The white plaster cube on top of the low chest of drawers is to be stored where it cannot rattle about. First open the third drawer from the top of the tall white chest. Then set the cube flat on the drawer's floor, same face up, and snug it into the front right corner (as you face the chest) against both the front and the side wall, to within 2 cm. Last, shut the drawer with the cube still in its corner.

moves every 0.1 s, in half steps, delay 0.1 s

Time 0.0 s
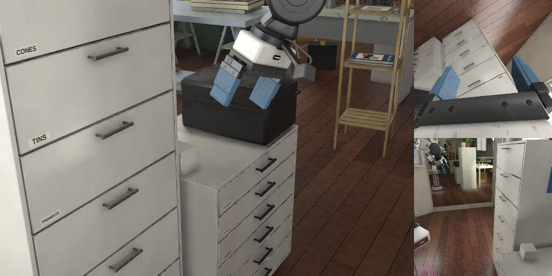C522 R514572462458591502433471431094e686486455

hold
R497502505496506501500
R491506514490518504500
R484512527484532506500
R479518537478546509500
R475522544472554511500
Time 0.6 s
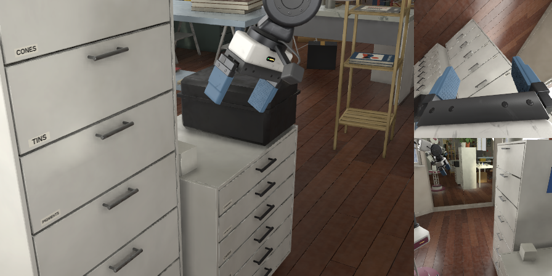C522 R512573467456590501424463447094e684485453

R473522548471558512500
R472522549470560511500
R472522549470560511500
R472524549471560512500
R473524551471560512500
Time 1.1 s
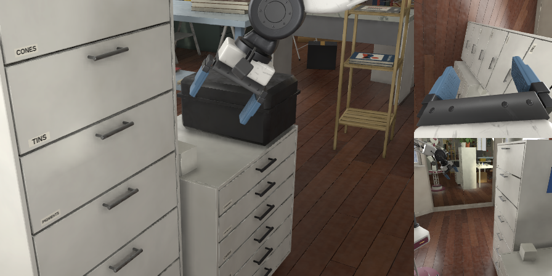C522 R505579479447585503415447505094e676484449

R473524551469560514500
R473522551468560512500
R471522552468558512500
R470522551468558512500
R471524552468558512500
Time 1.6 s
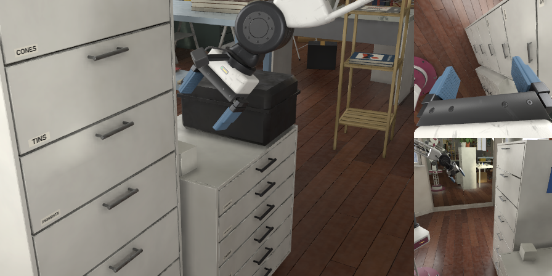C522 R497586493441580510441449562094e665482448

R471526552467558514500
R470524554465558515500
R469524552465556515460
R469524555466554516460
R469524555465554518460
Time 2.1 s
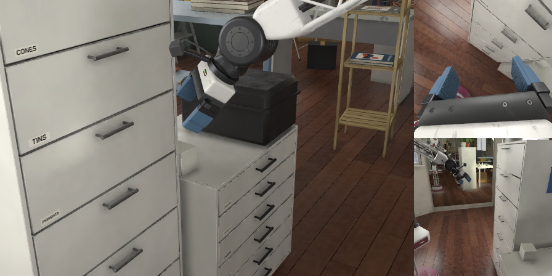C522 R489592508438577517490471595094e651480451

R469524555462554518500
R466524555461554519460
R466524558462554520464
R466524558463552522500
R464524556462550523500
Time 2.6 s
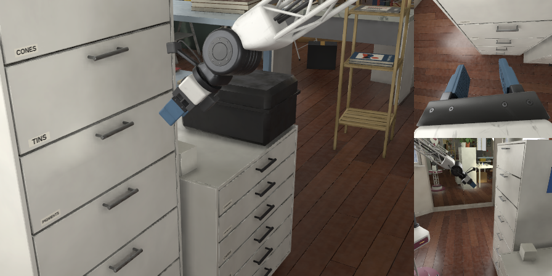C522 R480599523435572523540507591047e636480456

R466524558462550523500
R464524559462550526500
R461524559462550526500
R463522557462550526500
R463524557462548526500
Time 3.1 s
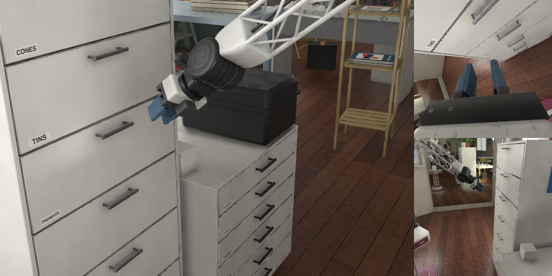C522 R471605538431566529569548554028e622485463

R464524559463548528500
R464524559461550529500
R463522557463548528500
R464522556463546528500
R469520549467542524500
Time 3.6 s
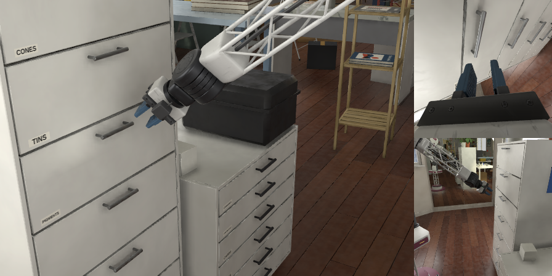C522 R461611554430560538565576500028e612496470

R475518541472536520500
R480512531479526516500
R487508522487518509500
R494502511494510505500
R497502503
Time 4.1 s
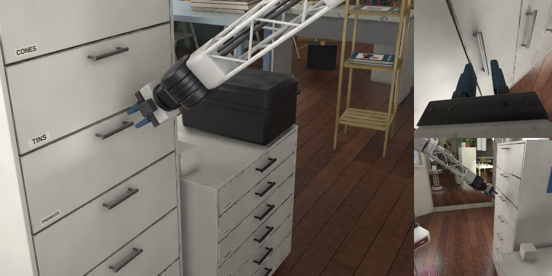C522 R456615564433559544550581468028e604502475

hold
hold
R499502501500500500496
R486510505
R473520508
R467526511
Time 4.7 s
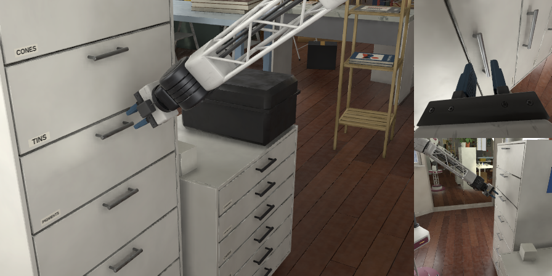C522 R454616564432559545549581468028e602503476

R462528512500498500500
R462530512
R462528512
R470522508
R478514506
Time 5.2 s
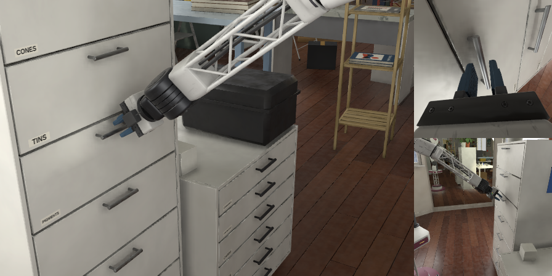C522 R444624567432559544550581468024e593510480

R490510504
R496504501
hold
R500500500500500500476
hold
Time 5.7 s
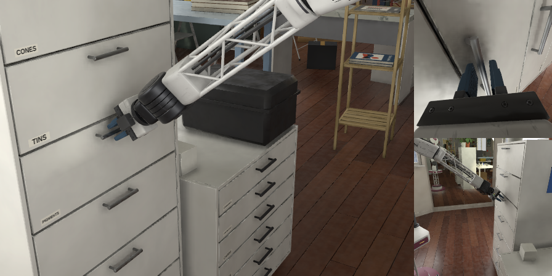C522 R441626568432559544549581468024e590512482

hold
hold
hold
hold
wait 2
R519500488
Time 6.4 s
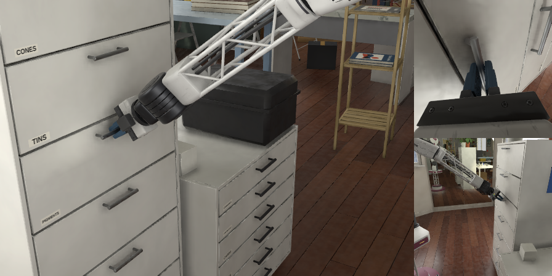C522 R441626568432559544550581469011e590512482

R540500475
R565500458
R582500448e579488456
R594500440e588482451
R597500438e589480450
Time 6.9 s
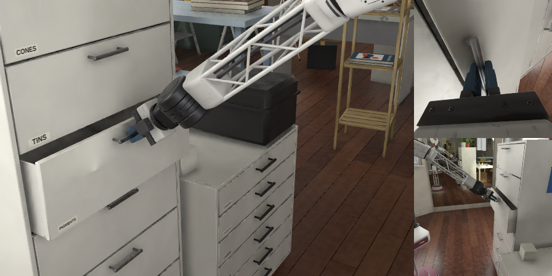C522 R456626559432558544549581469011e602512475

R597500438e591482451
R594500437e592486450
R594500437e594490449
R594500437e595490450
R593500436e593490452
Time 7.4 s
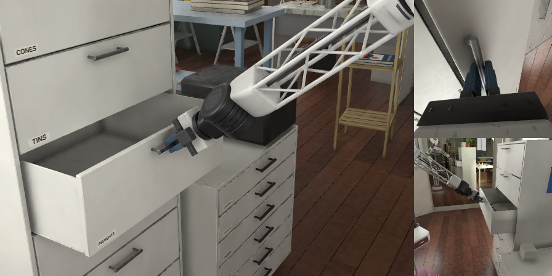C522 R481626543432558545549581469011e627509461

R590500439e590490454
R577500445e577490461
R564500454e566492468
R544500466e547492477
R528500475e531494486
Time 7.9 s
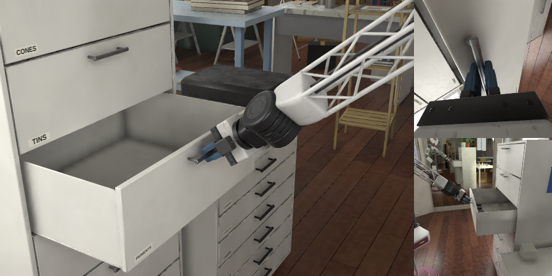C522 R502626530432558545549581469011e649508449

R512500484e516496494
R503500489e506496498
Re500496500
hold
R498500494497498500515
R498500494497498500513
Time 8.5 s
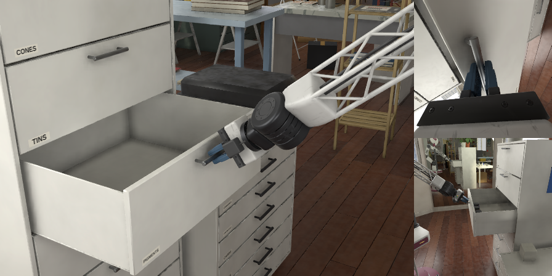C522 R505626528432558545549581469011e653507447

hold
hold
hold
hold
R501496499499500501500
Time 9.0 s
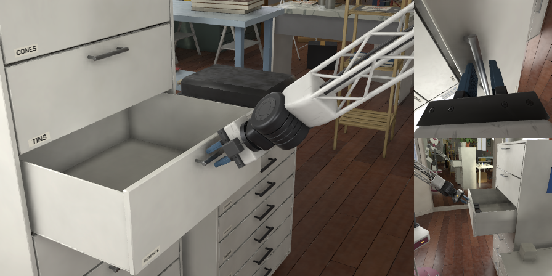C522 R505626528432559544550581469024e653507448

R515486490
R526472485
R523460498499500499500
R512452519498500494500
R505450530498498494500
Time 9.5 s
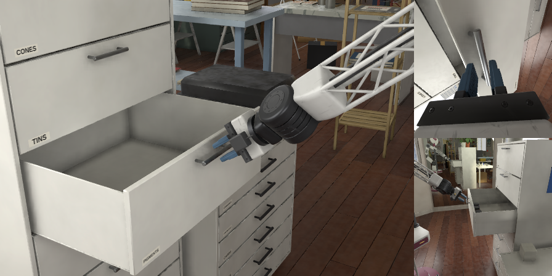C522 R509620526432559544549581468024e657503445

R499452538498498494500
R495460545496500496500
R490468549496500496500
R487468557498500494500
R481474578496500493500
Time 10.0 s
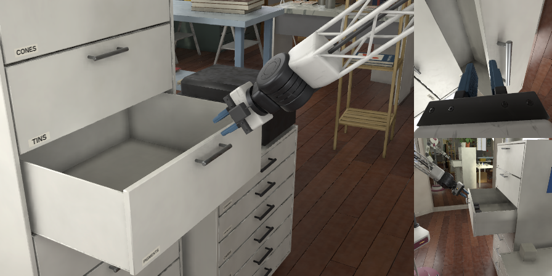C522 R508609536434563541553577466024e650488447

R476482596496500493500e428470543
R473488602496500493500e429484547
R476492594498500494500e436488549
R480494582498502494500e445490546
R483494566e457492539
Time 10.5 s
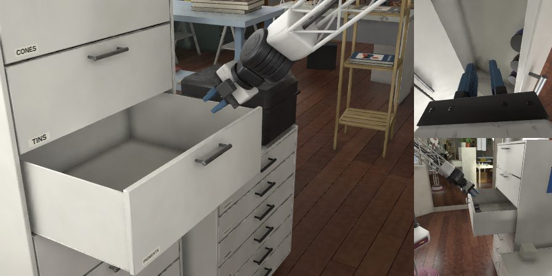C522 R503604560438569538558573464024e633481458

R487496549499500499500
R491498529499500499500
R496498514
hold
hold
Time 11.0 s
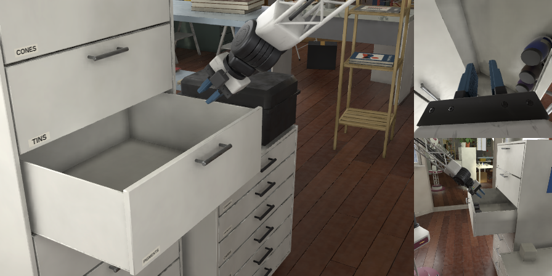C522 R500603571440571537560571462024e625480465

R506500522503496497540
R510502547506492495540
R516504572507488493540
R520504592510486491540
R524504605512484489540
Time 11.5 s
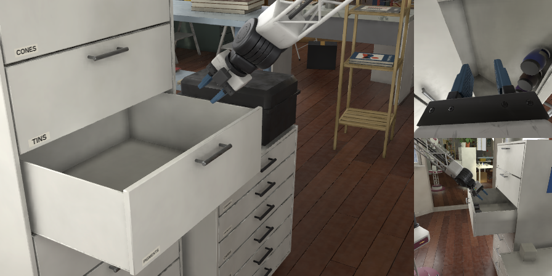C522 R502604580440571537564570468046e623482468

R524504608513484488533
R525504609513484488500
R525504609513484488500
R522508609513482488500
R519512609515480487500
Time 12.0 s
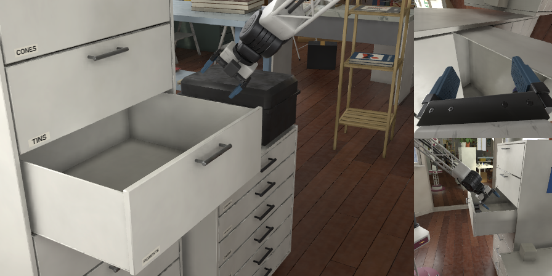C522 R509605612443574536576564489094e614488486

R514524606516478485500
R507532601518476484500
R496546589518474484500
R490556576519472483500
R479564561521472484500
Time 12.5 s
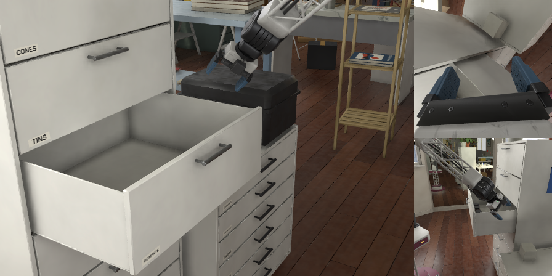C522 R512612636445576535583554513094e607495502

R473572548521472484500
R467578535521470484500
R463582528519470486500
R459586520518472484500
R457586514519472483500
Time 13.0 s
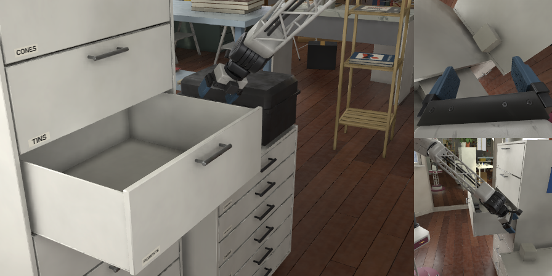C522 R505632649448578534582536544094e598507519

R454590512521470484500
R455588513519470486500
R457588512518470484500
R458582513516472485500
R464574511516476488500
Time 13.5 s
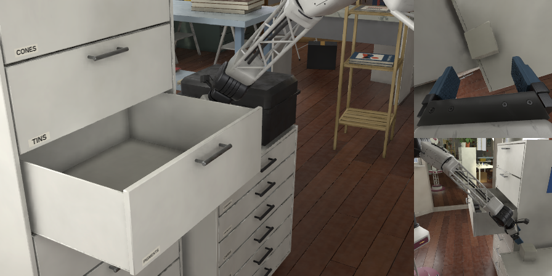C522 R493655653450580533570514570094e586522530

R471560510513480491500
R478542506510486494500
R486528502506492495500
R493514501503496497500
hold
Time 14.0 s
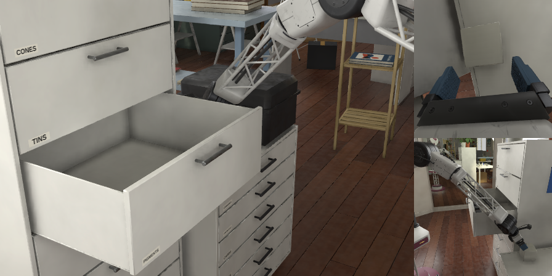C522 R486670655452581534558501581094e580533536

hold
hold
R490512506
R478524514
R470536521
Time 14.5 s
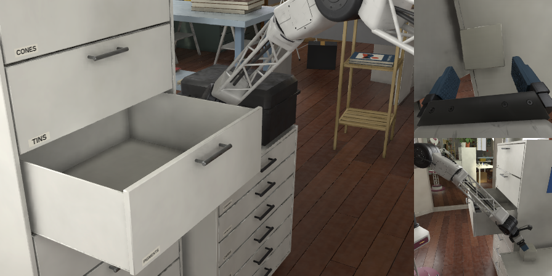C522 R484672656452581534558500582094e579534537

R469536522
R469538522
R470534524
R475530520
R481522514
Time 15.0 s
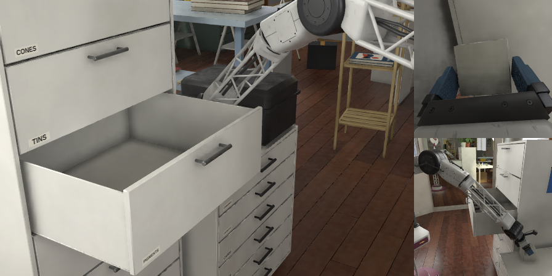C522 R476681662452581534558500582094e572543545

R490510506
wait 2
R500500500500500500460
R500500500500500500460
R500500500500500500460
hold
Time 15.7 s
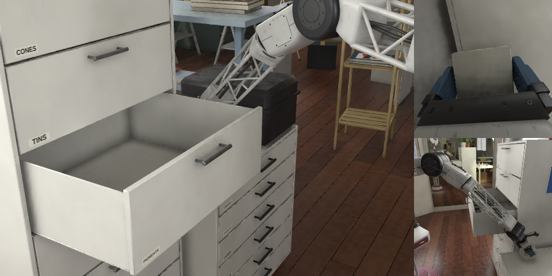C522 R474683663452581534558500582094e570546547

R500500500500500500460
R500500500500500500490
R500500500500500500490
R500500500500500500490
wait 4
R504478499
R510450494
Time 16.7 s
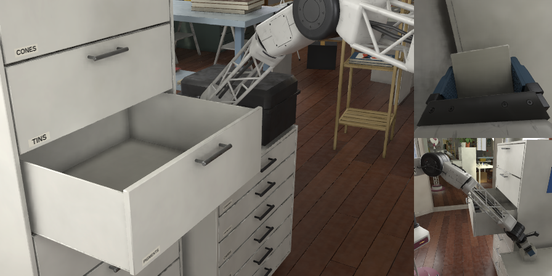C522 R474683663452581534558500582084e570546547

R522418489500506500500
R535406482500512500500
R546398480500516500500
R554402476500518500500
R555404475500520500500
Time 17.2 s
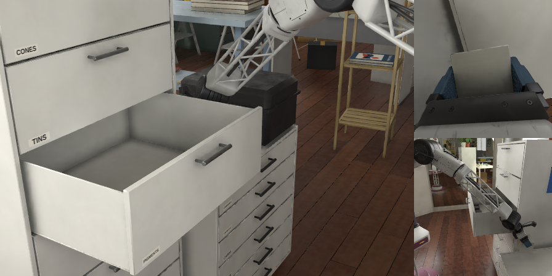C522 R483662659455581538565500576084e576530539

R554402473500522500500
R554402473500522500500
R555402475500522500500
R555404475500522500500
R554404473500522500500
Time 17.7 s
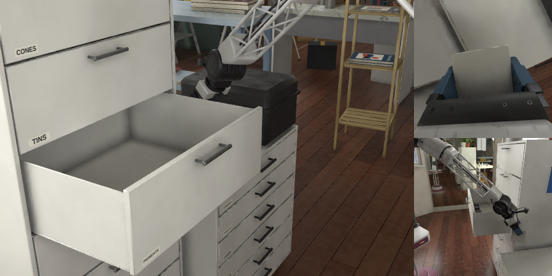C522 R497637652463581546579500562084e587508525

R554404473500522500500
R554402473500522500500
R554402473500522500500
R553404469500524500500
R545412460499530499500
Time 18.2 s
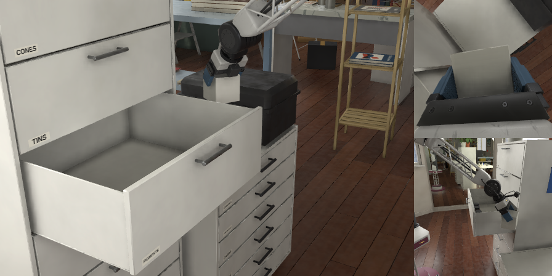C522 R512612644473581553589500545084e600494508

R533422449500536500500
R518442442500538500500
R506460438500538500500
R494478436500540500500
R487486434500540500500
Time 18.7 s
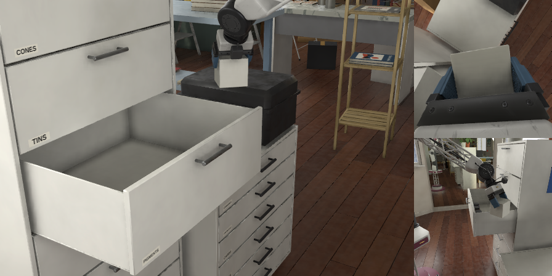C522 R518597630492581558599500513084e608489490

R480498432500538500500
R476502433500538500500
R473508433499540499500
R471506432500540500500
R474506432500538500500
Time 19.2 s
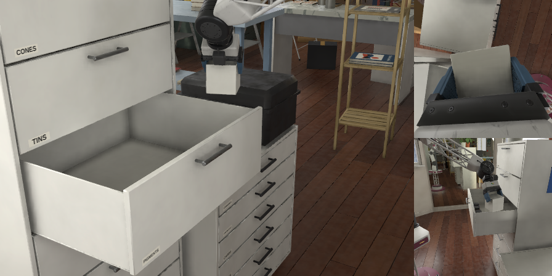C522 R512597612513581557597500477084e607491484

R476506433500536500500
R478504442500532500500
R480504454500526500500
R486502467499520499500
R490502477500514500500
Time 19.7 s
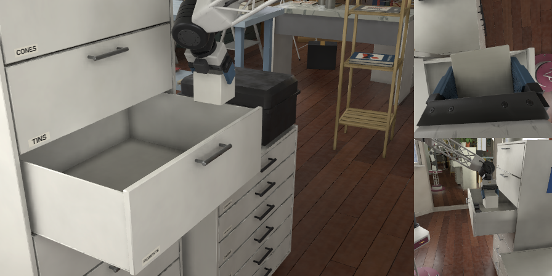C522 R506599597529581551587500451084e603492483

R495500488
hold
R499498499
hold
R500500500
R500518500
R503542500
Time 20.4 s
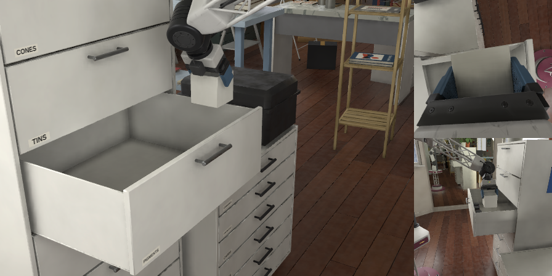C522 R505599595531581550585501447084e601492483

R504570499
R507588499
R510600499
R508600500
R507600499
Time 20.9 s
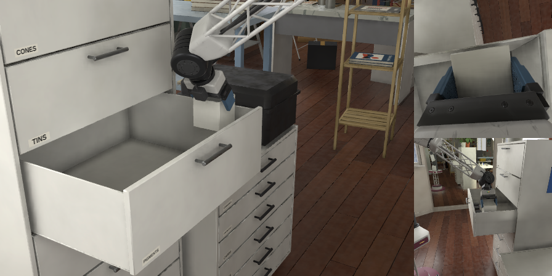C522 R507619595531581550585501447084e596497487

R507594499
R507580499
R506564500
R504548502
R504536502
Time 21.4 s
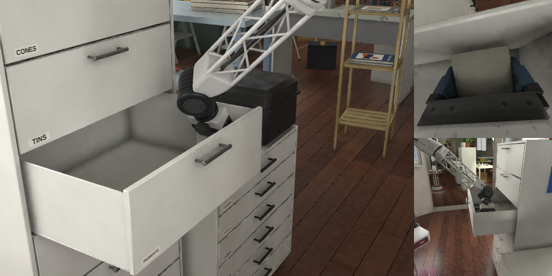C522 R509643596531581550585500447084e588504494

R504526504
R504522504
R501512501
hold
hold
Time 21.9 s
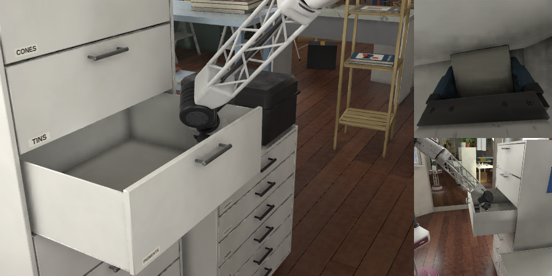C522 R510650597531581550585500447084e586507497

R500506500500500500514
hold
hold
hold
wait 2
R500488500
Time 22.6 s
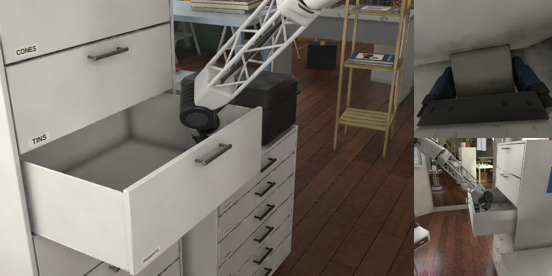C522 R510650597531581550585500447094e585507497

R500466500
R500450500
R499444501
R491458505497502497460
R478478509496506496460
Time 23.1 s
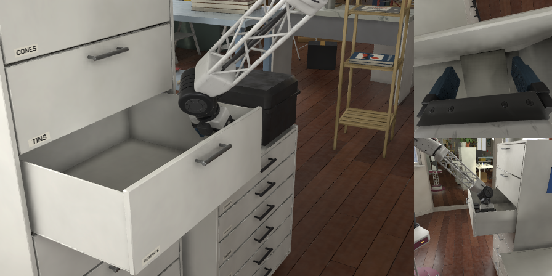C522 R509640597531581550585500447094e589504494

R471494512496506493460
R469500514495506491500
R468502512495506491500
R468500512496506493460
R469502514496506493460
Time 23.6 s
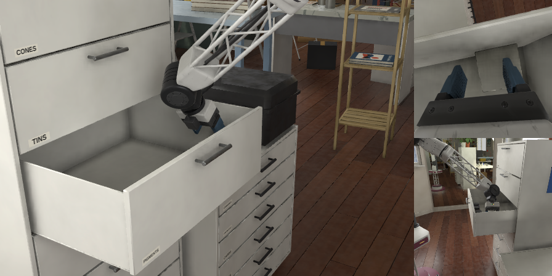C522 R501638600539581544581492443059e582505499

R469504514496506493460
R474516510496506496463
R484536506497504497500
R496552501
R503562497
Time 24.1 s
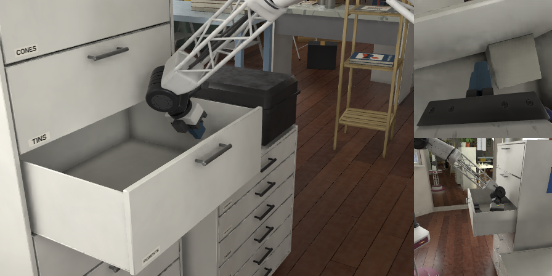C522 R495644603545580540578486439000e573510505

R512550492500500500500
R526534485
R535514479
R540506475
R537500478
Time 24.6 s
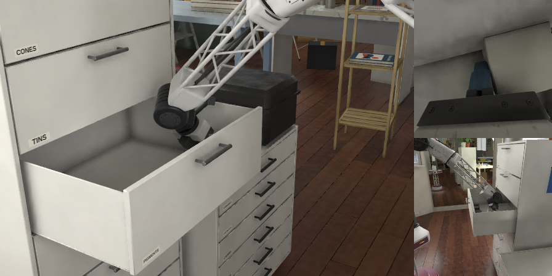C522 R501653599545580540578486439000e572513506

R529500482
R522500486
R521500487
R516500491
hold
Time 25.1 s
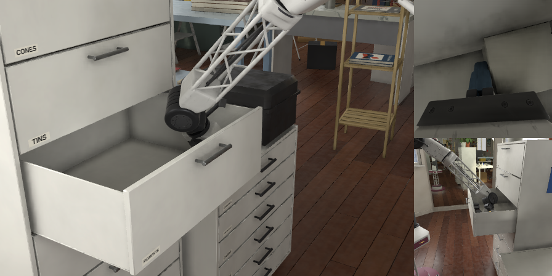C522 R508653595545580540578486439000e577510502

hold
hold
R496478501500500503500
R489450502501498507500
R485420498499496517500
R487406488500492527500
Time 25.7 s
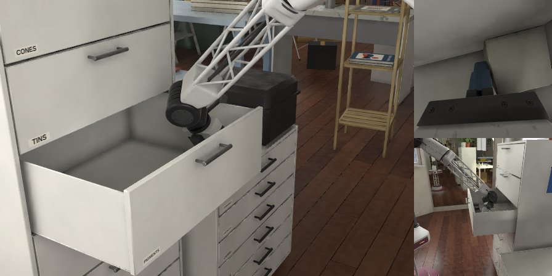C522 R507648595543581540579489440000e580508500

R488392484501492531500
R488392484502492533500
R491396481501490534500
R494400476501490537500
R508416464501490537500
